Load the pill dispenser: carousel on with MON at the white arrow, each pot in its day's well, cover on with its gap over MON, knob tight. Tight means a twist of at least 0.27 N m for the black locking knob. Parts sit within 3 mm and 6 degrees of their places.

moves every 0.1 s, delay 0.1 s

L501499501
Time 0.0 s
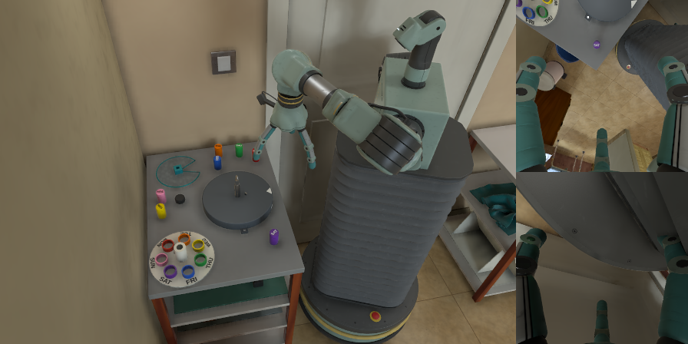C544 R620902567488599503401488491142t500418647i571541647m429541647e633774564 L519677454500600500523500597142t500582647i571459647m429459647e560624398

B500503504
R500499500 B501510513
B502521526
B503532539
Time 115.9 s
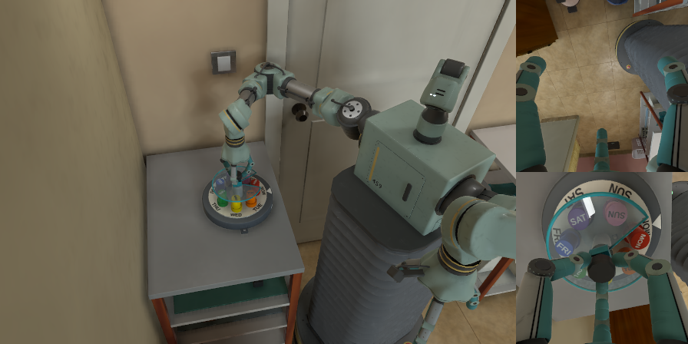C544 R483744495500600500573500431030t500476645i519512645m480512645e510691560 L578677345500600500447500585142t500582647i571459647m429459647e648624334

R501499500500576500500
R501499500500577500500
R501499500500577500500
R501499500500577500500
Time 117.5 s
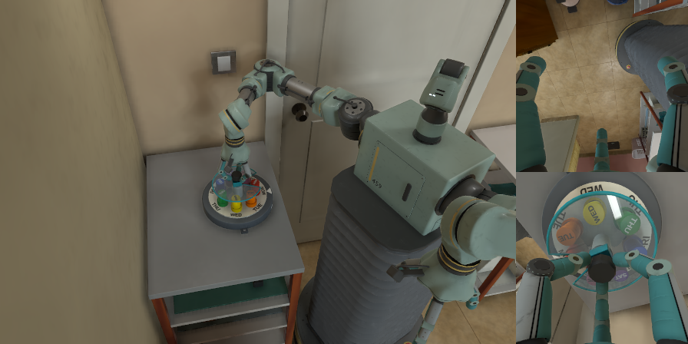C544 R483744495500600500430500571033t500475645i521513645m479513645e510688560 L578677345500600500447500585142t500582647i571459647m429459647e648624334

R501499500500508500500
hold
hold
Ri498500499
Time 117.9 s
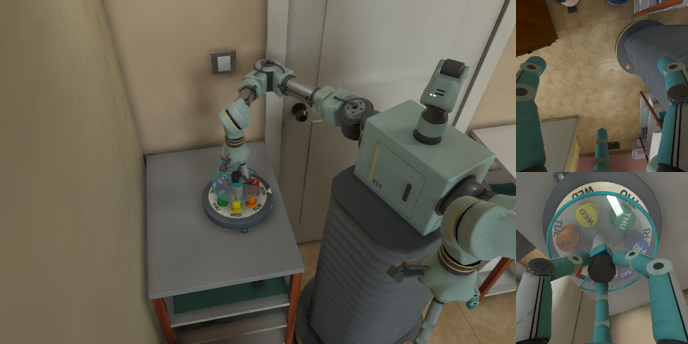C544 R483744495500600500439500579034t500475645i521512645m478513645e510688560 L578677345500600500447500585142t500582647i571459647m429459647e648624334

R501499500500498500500m501498499
R501499500500487500500
R501498500500472500500
R502498500500453500500
R502498500500439501500
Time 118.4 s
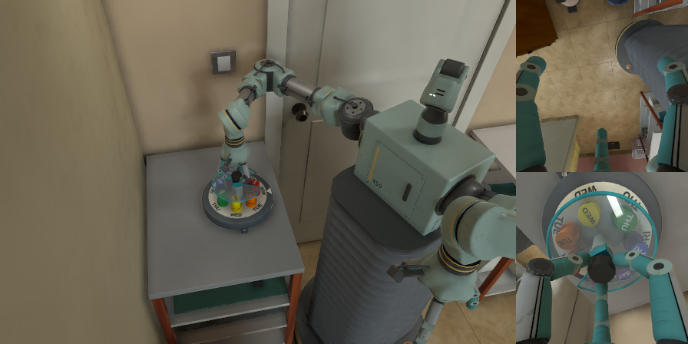C544 R483744495500600500430500572033t500475645i520513645m478512645e510688560 L578677345500600500447500585142t500582647i571459647m429459647e648624334

R502499500500430501500m502500500
R501499500500427501500
R501499500501425500500
R501498500501425500500i499498500m503500500
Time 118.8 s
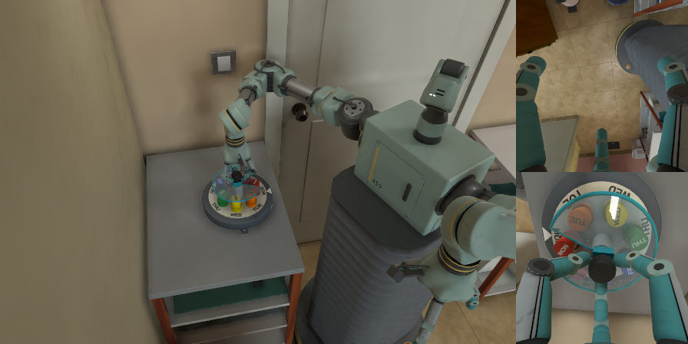C544 R483744495500600500401500511033t500475645i520514645m478511645e510688560 L578677345500600500447500585142t500582647i571459647m429459647e648624334

R501499500501425500500m503500499
R501498500500425500500
R501499500500424500500i499498500m503501499
R501499500500424500500
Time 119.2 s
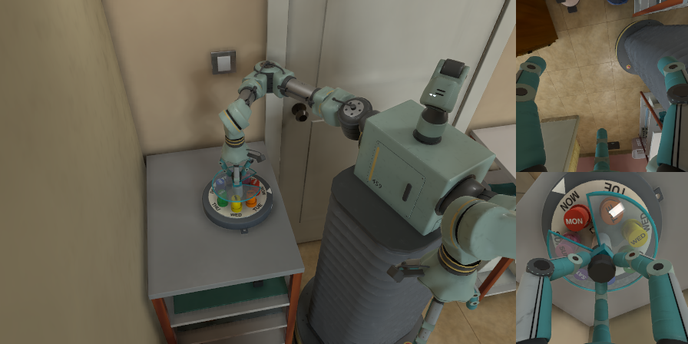C544 R483744495500600500424500435033t500475645i520513645m479511645e510689560 L578677345500600500447500585142t500582647i571459647m429459647e648624334

R501499500500424500500i498498499
R501499500500425500500
R501499500500425500500
R501499500500425500500
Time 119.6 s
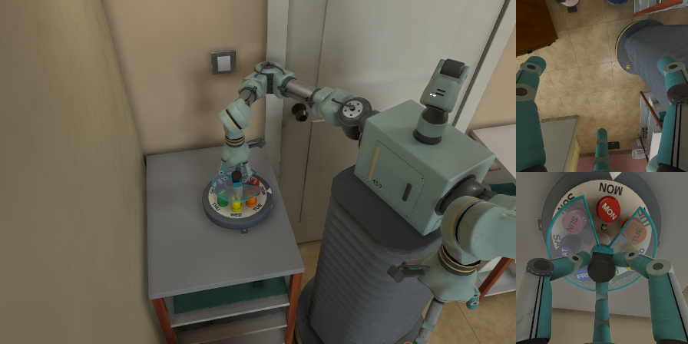C544 R483744495500600500495500400033t500475645i520512645m479512645e510690560 L578677345500600500447500585142t500582647i571459647m429459647e648624334

R501499500500424501500
R501499500500424501500m501500500
R501499500500424501500i498498499
R501499500500424500500
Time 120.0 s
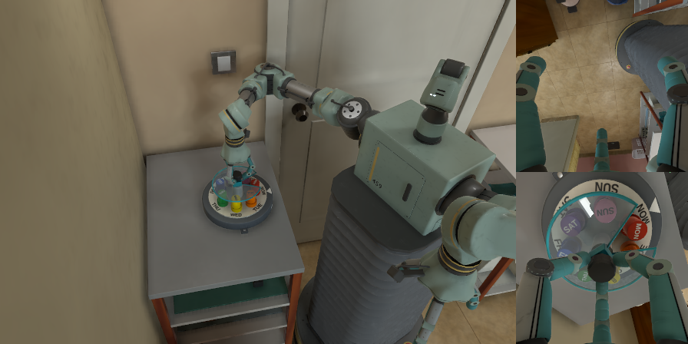C544 R483744495500600500569500428033t500475645i520513645m479512645e510691560 L578677345500600500447500585142t500582647i571459647m429459647e648624334

R501499500500425500500
R501499500500425500500
R501499500500425501500t500501500
R501499500500424501500e499502498
